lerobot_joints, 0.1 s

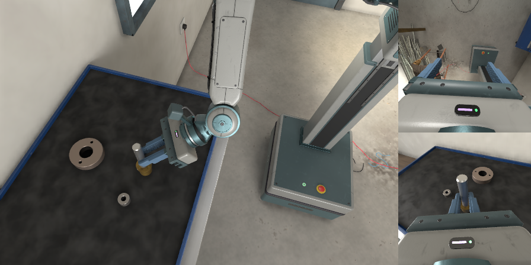R joints -48 130 100 -144 56 -43, 593 -682 77, 43 -75 -50, -86 -50 0, 18. L joints -11 147 119 139 -55 19, 451 377 237, 0 0 -100, 0 -100 0, 110. Torso joints 767. Camera 816 -507 635, -50 -11 -86, -27 96 4
{"right_j1.pos": -48.1, "right_j2.pos": 129.7, "right_j3.pos": 99.5, "right_j4.pos": -144.1, "right_j5.pos": 56.1, "right_j6.pos": -43.0, "right_grip.pos": 17, "left_j1.pos": -11.0, "left_j2.pos": 146.5, "left_j3.pos": 119.4, "left_j4.pos": 138.8, "left_j5.pos": -55.3, "left_j6.pos": 19.2, "left_grip.pos": 100, "t1.pos": 767.5}

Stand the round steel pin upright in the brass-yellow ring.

{"right_j1.pos": -48.4, "right_j2.pos": 129.8, "right_j3.pos": 99.2, "right_j4.pos": -144.0, "right_j5.pos": 55.5, "right_j6.pos": -42.7, "right_grip.pos": 0, "left_j1.pos": -11.1, "left_j2.pos": 146.5, "left_j3.pos": 119.4, "left_j4.pos": 138.8, "left_j5.pos": -55.2, "left_j6.pos": 19.2, "left_grip.pos": 100, "t1.pos": 767.6}
